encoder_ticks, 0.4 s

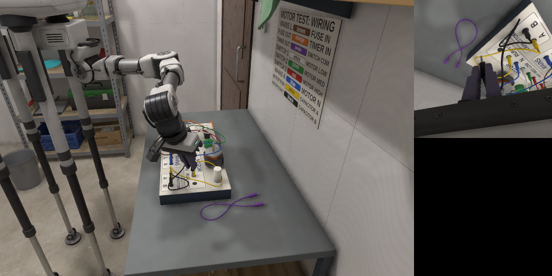R joints 22 97 93 75 -82 -104 -151, 616 -477 179, 29 22 -93, -81 58 -11, 10. Torso joints 670. Base. Camera 595 -1120 636, 9 86 -50, 99 -11 -1
2296,3149,3108,2906,1119,870,333,10,670,0,0,2048

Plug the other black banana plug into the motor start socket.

2322,3204,3309,2951,1064,859,336,0,674,0,0,2048
